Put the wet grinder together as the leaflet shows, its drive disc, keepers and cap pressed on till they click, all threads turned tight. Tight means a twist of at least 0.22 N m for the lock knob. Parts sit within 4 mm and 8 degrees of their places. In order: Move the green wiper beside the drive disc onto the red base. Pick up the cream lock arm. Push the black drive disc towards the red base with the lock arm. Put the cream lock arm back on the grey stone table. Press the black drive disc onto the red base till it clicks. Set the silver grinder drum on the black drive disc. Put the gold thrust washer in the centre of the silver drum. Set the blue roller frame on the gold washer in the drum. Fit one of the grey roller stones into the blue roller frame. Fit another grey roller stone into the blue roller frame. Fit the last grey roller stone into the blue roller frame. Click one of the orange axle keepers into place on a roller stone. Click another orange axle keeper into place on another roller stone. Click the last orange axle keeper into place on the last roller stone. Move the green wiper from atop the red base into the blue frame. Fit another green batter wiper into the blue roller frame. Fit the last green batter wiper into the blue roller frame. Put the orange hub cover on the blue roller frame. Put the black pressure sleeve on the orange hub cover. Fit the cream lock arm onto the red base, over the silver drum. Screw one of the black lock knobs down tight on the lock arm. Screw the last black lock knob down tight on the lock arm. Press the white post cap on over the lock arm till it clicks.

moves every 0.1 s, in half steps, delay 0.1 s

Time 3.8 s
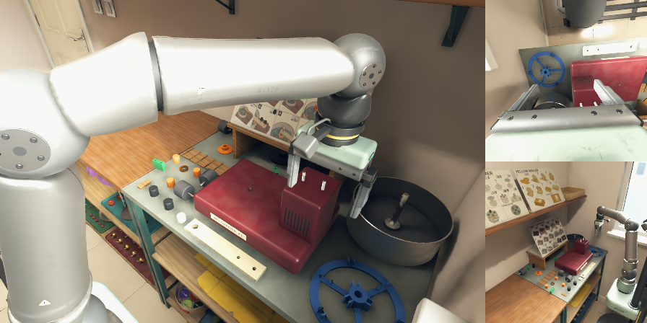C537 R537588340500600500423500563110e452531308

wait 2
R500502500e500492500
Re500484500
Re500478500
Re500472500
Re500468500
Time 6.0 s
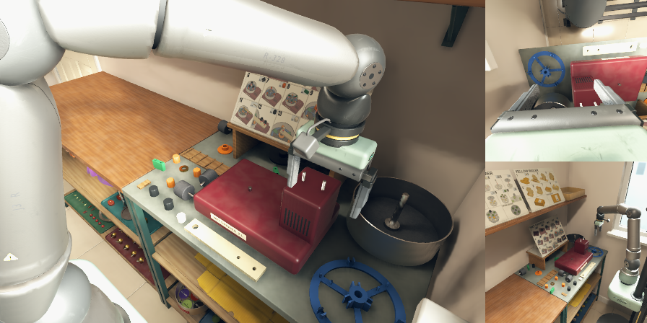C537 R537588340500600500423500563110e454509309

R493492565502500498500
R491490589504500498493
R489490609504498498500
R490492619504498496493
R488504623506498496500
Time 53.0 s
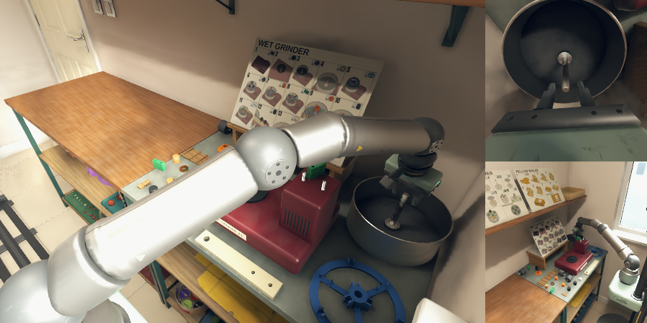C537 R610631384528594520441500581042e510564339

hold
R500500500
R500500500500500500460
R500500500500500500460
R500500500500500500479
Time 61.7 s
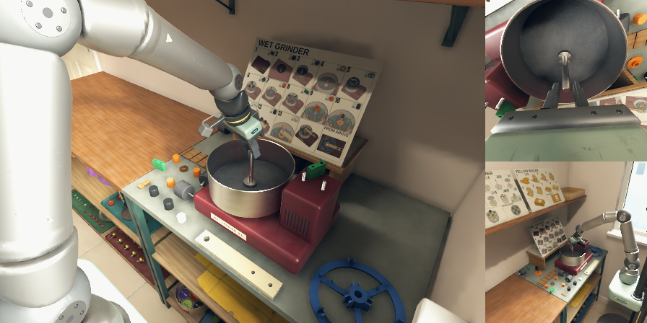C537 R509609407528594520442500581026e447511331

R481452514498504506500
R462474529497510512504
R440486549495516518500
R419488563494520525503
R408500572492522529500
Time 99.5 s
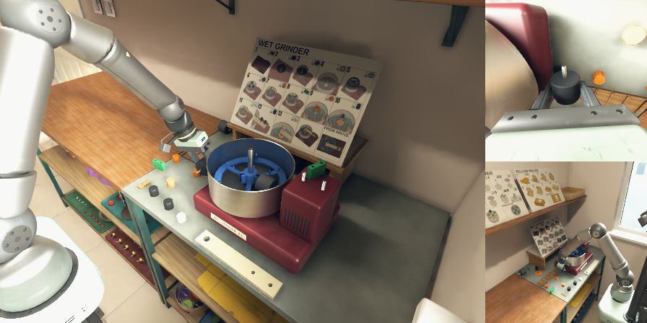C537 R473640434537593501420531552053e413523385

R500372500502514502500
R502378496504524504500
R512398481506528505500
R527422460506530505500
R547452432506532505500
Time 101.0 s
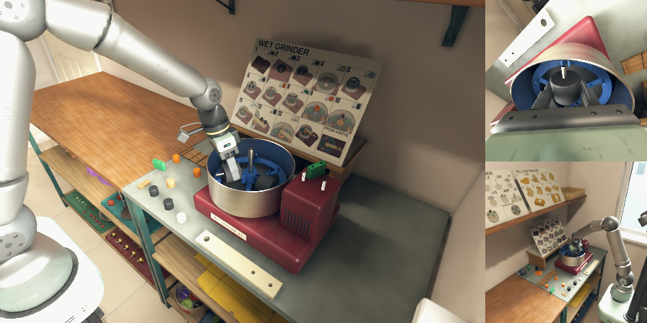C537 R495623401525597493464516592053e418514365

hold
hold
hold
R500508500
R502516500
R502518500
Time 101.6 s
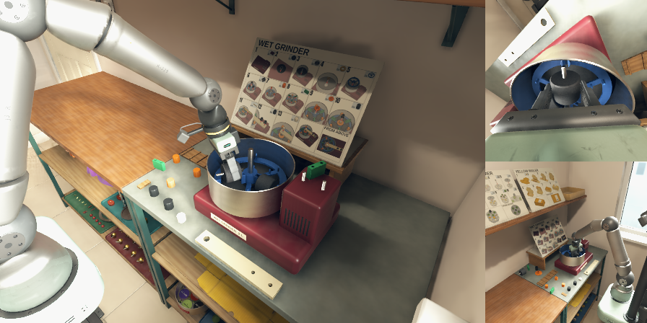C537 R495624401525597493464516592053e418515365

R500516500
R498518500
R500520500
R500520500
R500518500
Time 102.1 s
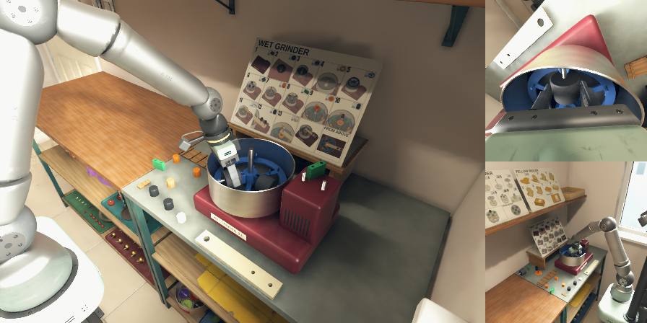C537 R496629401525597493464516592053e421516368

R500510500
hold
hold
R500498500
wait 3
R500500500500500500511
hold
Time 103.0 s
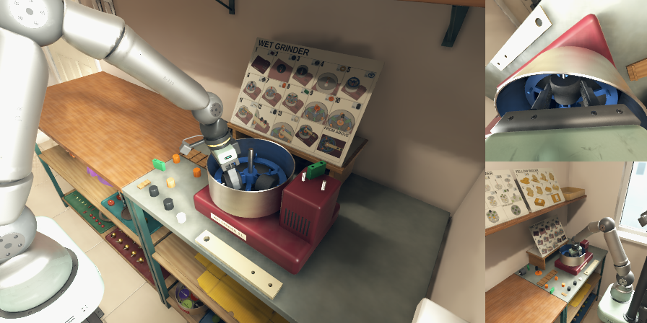C537 R496632401525597493464516592053e422517369

hold
hold
R500494500
R500480498
R500458498500498498500
R500434500500496498500
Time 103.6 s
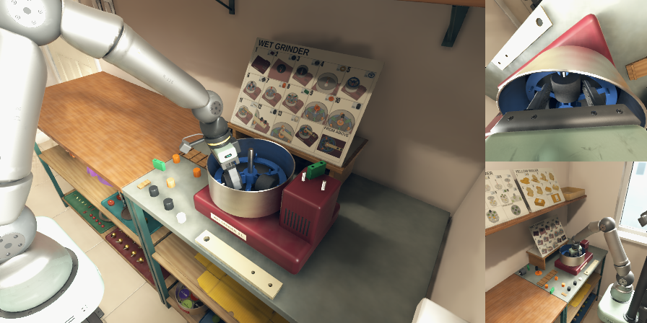C537 R496630401525597493464516592064e421516368

R500424504500490498500
R499434508500484498500
R494450523498478496500
R488466551498474496500
R480478576500468494500
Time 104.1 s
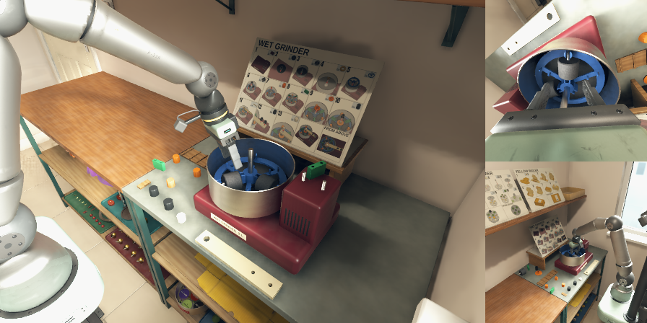C537 R495613403528596496454517587064e414512360

R475486592499452490500
R470492605497442488503
R469496617497442490500
R466498623497444490500
R464500623499444490500
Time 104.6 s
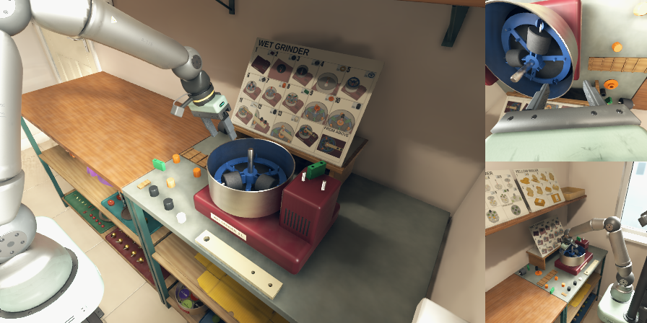C537 R488609430535593509422524558067e413513365

R466504625499446490500
R470510625499446490500
R472518625499444490500
R476526622499444490500
R482536622499444488500
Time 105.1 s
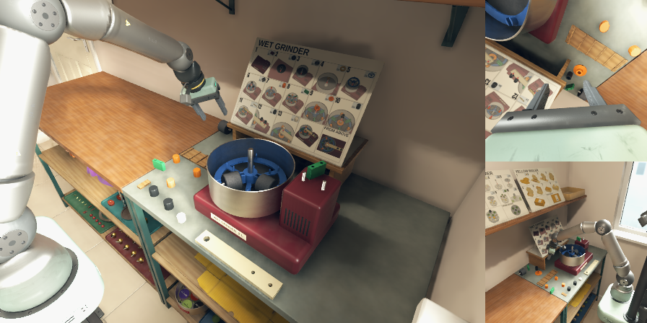C537 R479611464534590526406533510067e417520378

R488546619499444488500
R491556615499446490503
R497564609499446490500
R502566600499448490500
R505562588499454492500
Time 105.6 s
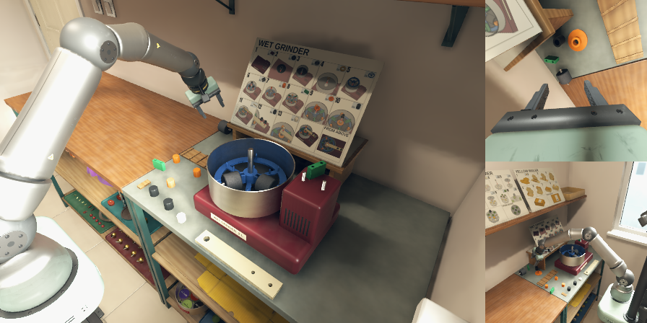C537 R475624497525588540418542460070e430539395

R506554572500464494500
R506538548502476494500
R502522528502484496500
R501508512
R502504502
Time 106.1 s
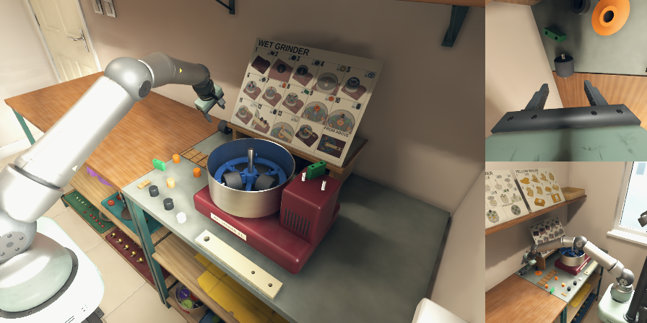C537 R476636514517587546437546437070e438558405

hold
hold
hold
R506510503
R511522509
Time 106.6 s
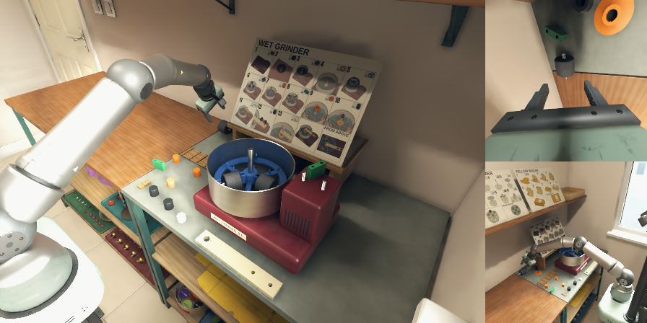C537 R476637514517587546437546437070e438559405

R513534513
R515538513
R515540515
R515542515
R515542515
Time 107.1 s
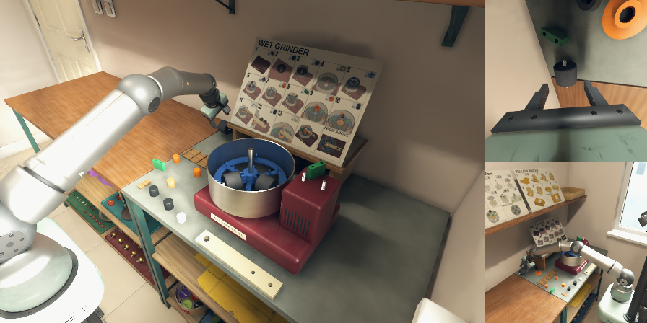C537 R480647518517587546437546437070e440569409

R515540515
R511532511
R509524507
R504512506
hold
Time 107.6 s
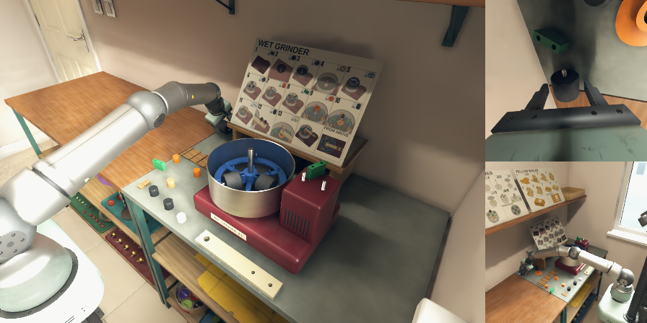C537 R483656521517587546437546437070e441581413

R500500500
R500500500500502500460
R500500500500502500460
R500500500500500500460
R500500500500498500490
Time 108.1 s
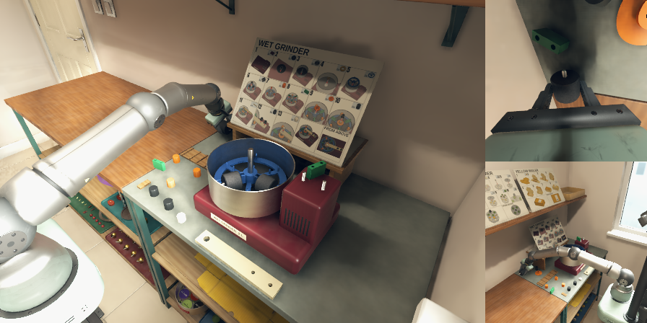C537 R483656521517587546436546438053e440582413

R500500500500500500490
R500500500500500500490
hold
hold
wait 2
R494484495
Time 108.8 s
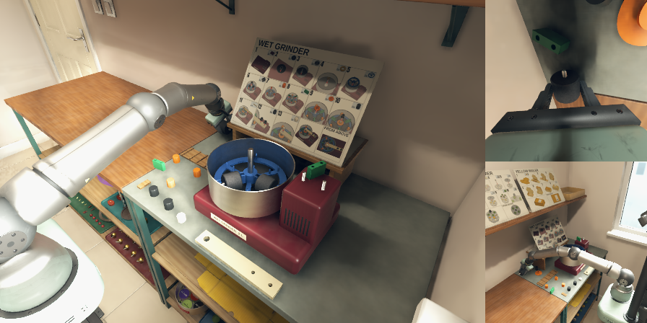C537 R483656521517587546437546437053e440582413

R489466489
R487446485
R487434485
R491414491
R498396494
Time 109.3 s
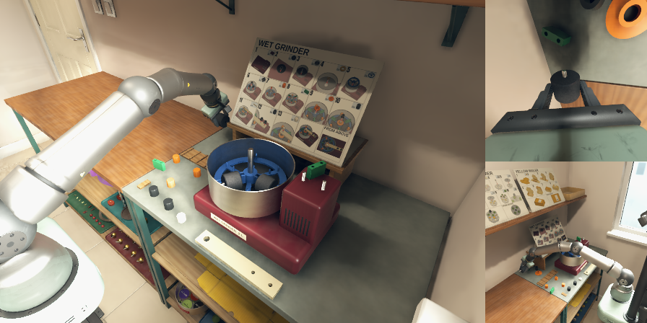C537 R480644518517587546437546437053e440570410

R501388486500502502500
R500390470498506502500
R499404438497514506500
R499422410497522512500
R507436389497526514500
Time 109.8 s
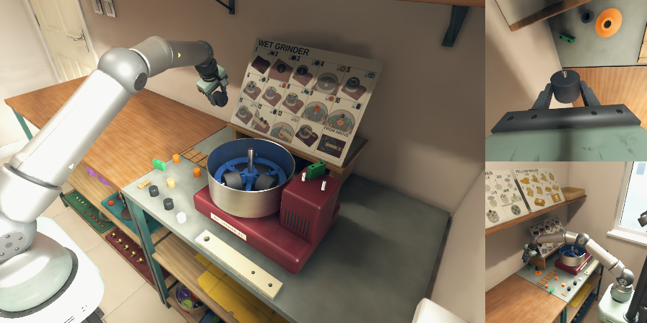C537 R480616508517588544430542442053e438552401

R510448383495526514500
R520460380493526513500
R530468379495526512500
R540478378495528514500
R546486378493528517500
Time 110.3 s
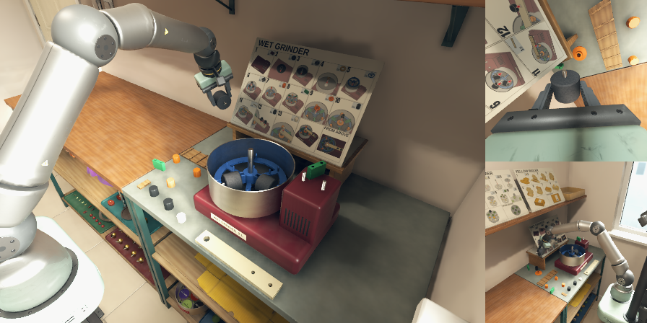C537 R485604476516592536413531461053e435529379

R550494379493528517500
R553498383495528514500
R555504383495530514500
R557512385495530516500
R555526387493532517500
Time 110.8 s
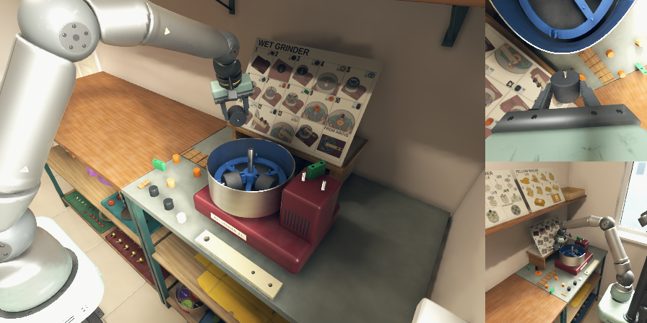C537 R499603443511595528402516486053e436521362

R550542396493534517500
R536560421495530514500
R526570448497524512500
R512560473497516508500
R503540492498510504500
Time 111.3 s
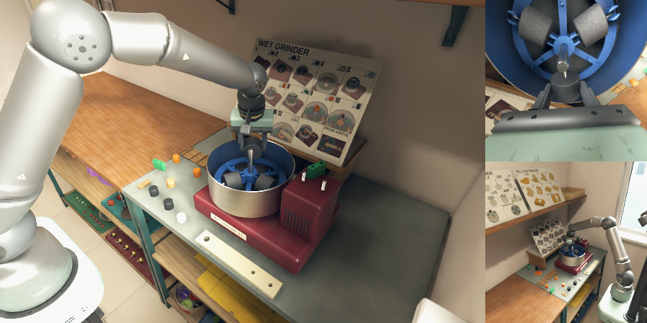C537 R510618421504598521401501512053e442523357

R498518498498506502500
hold
R500498500
hold
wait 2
R498506500
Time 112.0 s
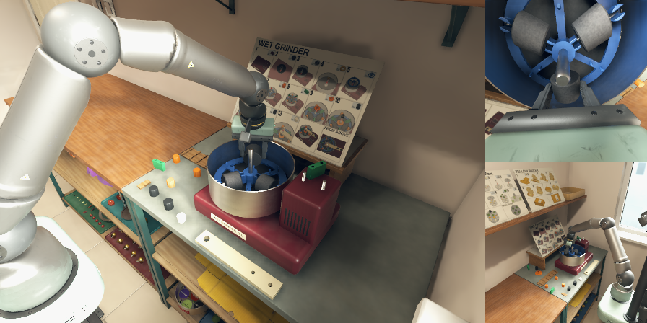C537 R510622421503598520401500516053e444525358

R498516498
R500518498
R502516500
R500518500
R498520500
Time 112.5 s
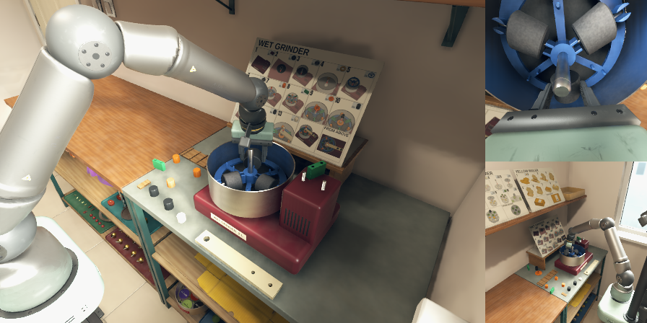C537 R510626420503598520401500515053e446526358

R500520500
R500518500
R500510500
hold
hold
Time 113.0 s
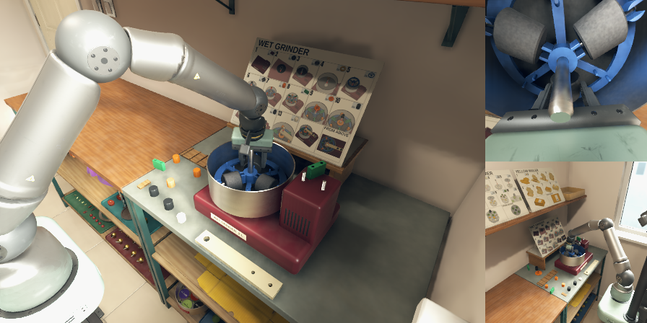C537 R510631421503598520401500515053e447528359

R500502500500500500511
hold
hold
hold
R500492498
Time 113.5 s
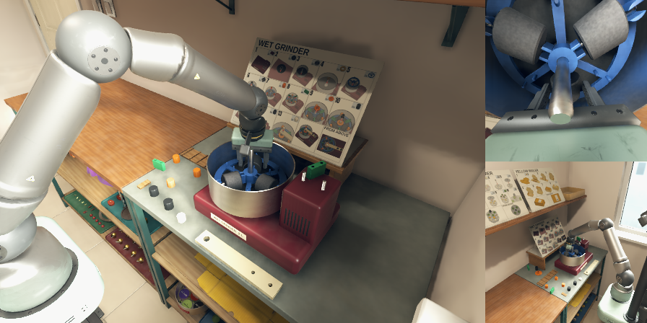C537 R510631421503598520401500515064e447528359

R500476500
R498458500
R496442502
R487436509500506500497
R465442519498516502500
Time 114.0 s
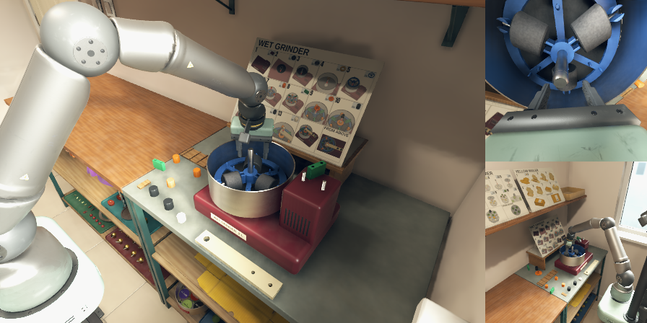C537 R509621421504598520401500516063e444525358

R440448531496528504500
R421454543494534504500
R410466550492538505495
R406484552493538507500
R410510548495536506500
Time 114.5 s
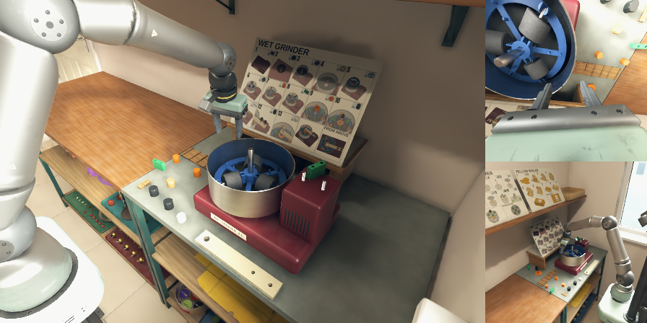C537 R492609430505599515409498541056e430518361

R417542543494534504500
R429568538494538504493
R441590533493546507500
R452602524493550509497
R459606519493546507500
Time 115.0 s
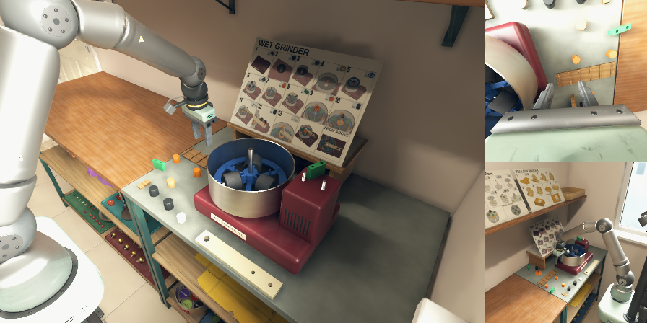C537 R470625442504600506434498575046e424519372

R465602517492540505500
R471590514494534504500e514540549
R479570510496526504497
R488546505498516502500
R492526505500508500500
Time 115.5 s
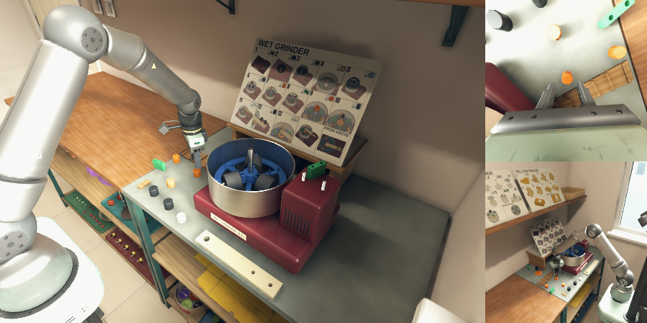C537 R462649446500600500462500593043e427530387

hold
hold
hold
hold
hold
R502512500
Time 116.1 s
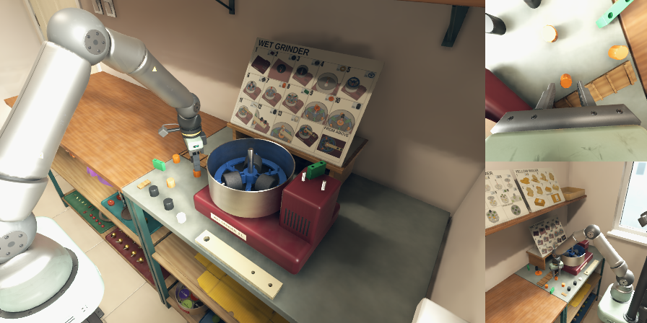C537 R461652446500600500464500593043e427532389

R502524500
R502534500
R502538500
R500534500
R500524500
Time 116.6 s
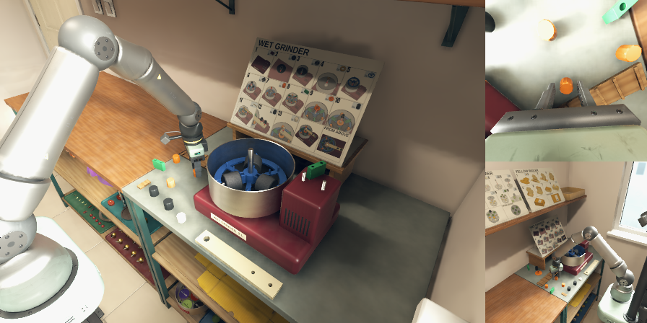C537 R461659446500600500464500593043e429535392

R500512500
hold
hold
R500500500500500500460
R500500500500500500460
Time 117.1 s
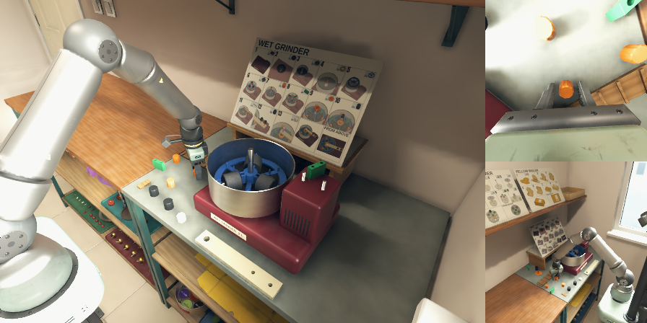C537 R461662446500600500464500593038e430537393

R500500500500500500474
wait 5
R500482500
R500462500
R500434498
R500410500
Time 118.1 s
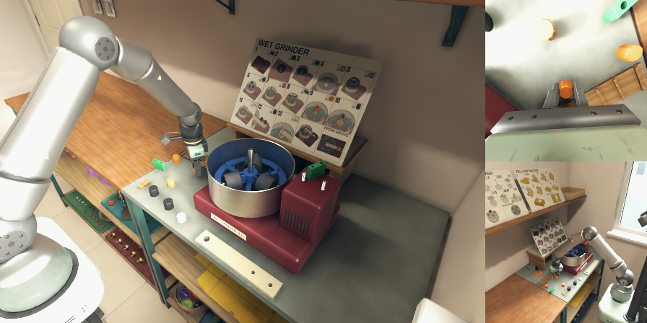C537 R461658446500600500464500593026e429535391

R502392496
R505384490
R514382471
R522390452
R534408431
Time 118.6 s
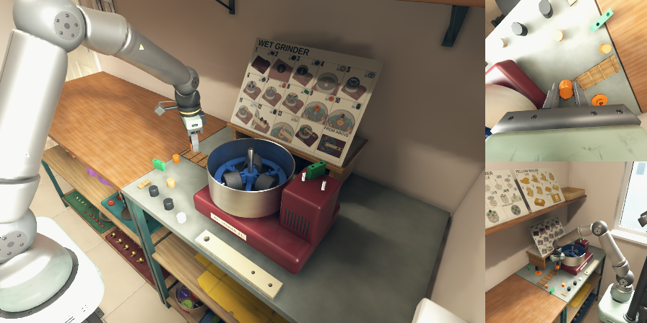C537 R463628443501600500464500593026e421522378

R543428414
R548454402
R551476393
R555496391
R553510393
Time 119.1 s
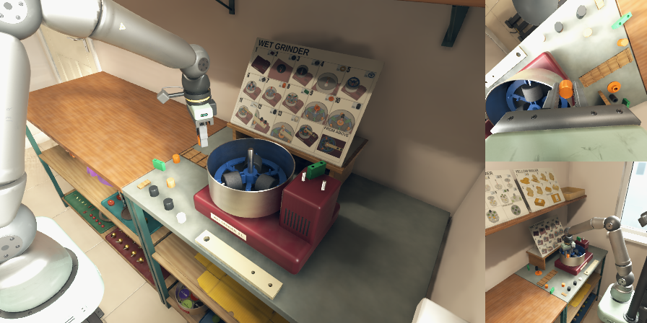C537 R475611419500600500464500593026e417513361

R545530410
R535544433
R519546462
R507536485
R500520496
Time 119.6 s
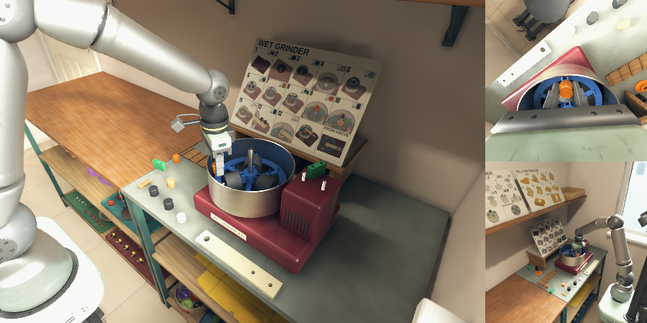C537 R486619397500600500464500593026e421513356

hold
R500500500
hold
hold
hold
R500508500
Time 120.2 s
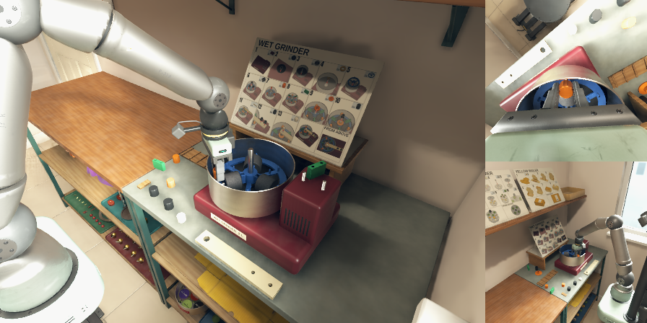C537 R486622397500600500464500593026e422513356

R498516502
R498520502
R500518500
R500518498
R500518500500500498500
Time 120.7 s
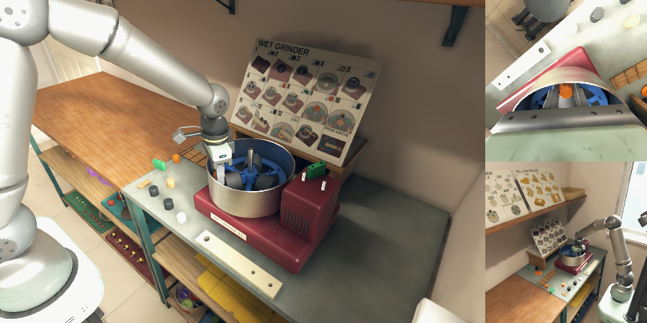C537 R486626397500600500464500593026e423514358

R500518500503500490500
R500516500507500483500
R498512498507500483500
R498514500505500486500
R498520500503500492500
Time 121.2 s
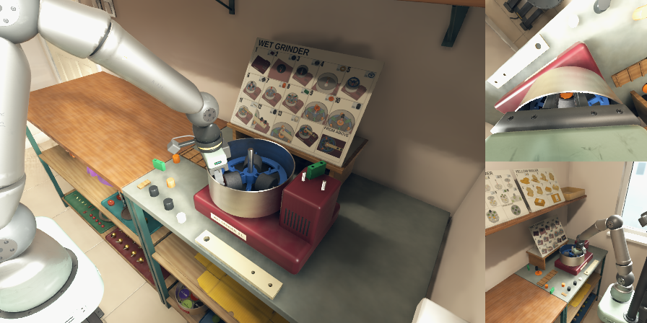C537 R486629397512599504464500593026e421513357

R498526500
hold
hold
R498514500497500508500
R498502500493500515500
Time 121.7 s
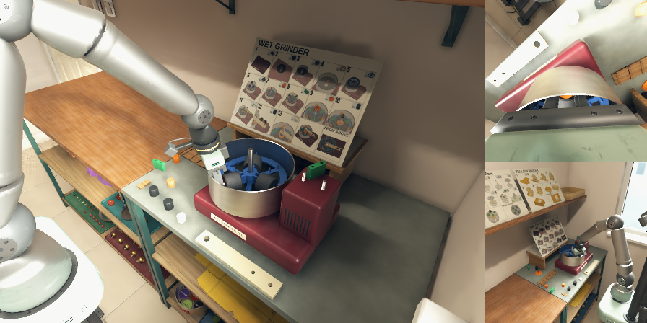C537 R486629397515599506465500594026e420512356

R498494500492500521500
R500488500492500521500
R500490500
hold
R500498500500500500500
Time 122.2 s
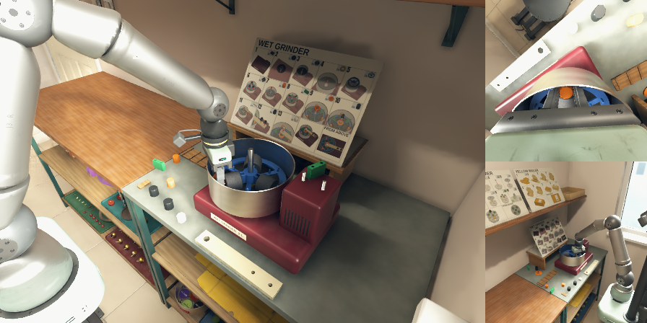C537 R485628397501600500465501594026e424515358

hold
hold
R500498500500500500511
hold
hold
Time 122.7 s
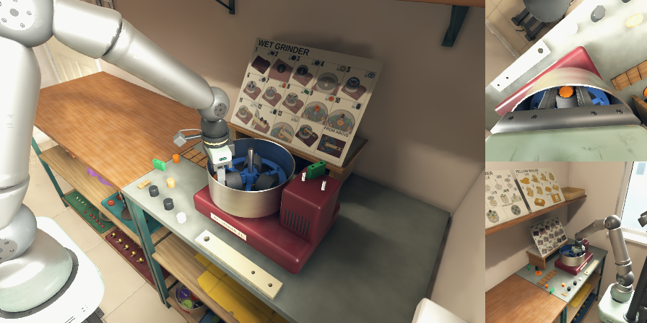C537 R485628397500600500465501594037e424515358

hold
R500498500
R500484500
R500466500
R500444500500494500500
R498430500500490500500
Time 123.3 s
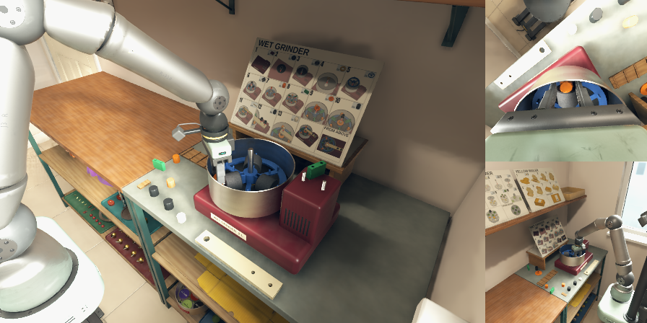C537 R485622397501600500464500593037e422514357

R491434507500488500500
R475450518500484500503
R451468540500472500500
R429480558500462500500
R413494569500460502500
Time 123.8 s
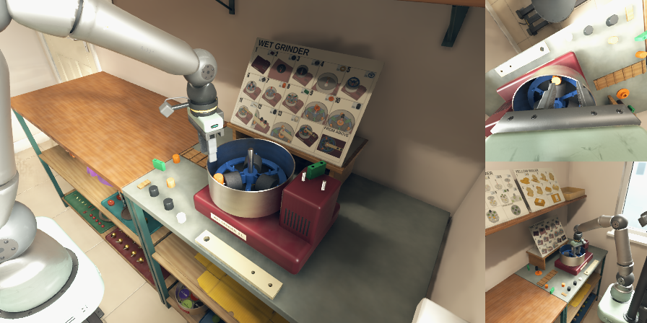C537 R477608403501600500447500585040e414510353

R408506572500462502500
R410530572500462500500
R417554567500462500500
R430578556500458500500
R442592547500454500503
